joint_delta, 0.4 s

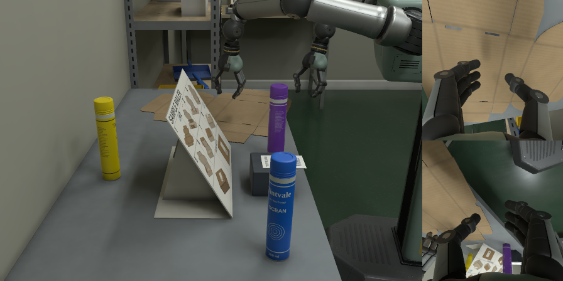R joints 104 22 -96 138 -73 -9 44, 366 -7 101, 21 23 -95, -94 33 -13, 45, tips 0 -32 145, 23 30 147, 0 30 147, -23 30 147. L joints 106 5 -116 63 -72 22 -34, 657 49 99, 8 -1 -100, 99 -6 8, 45, tips 0 32 144, 23 -31 147, 0 -31 147, -23 -31 147. Torso joints 654. Base. Camera 378 1672 624, 19 -89 -40, -98 -20 -1

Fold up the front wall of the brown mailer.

R603387407504496470506499t500500500i500500500m500500500r500500500 Lt500500500i500500500m500500500r500500500 B500500500
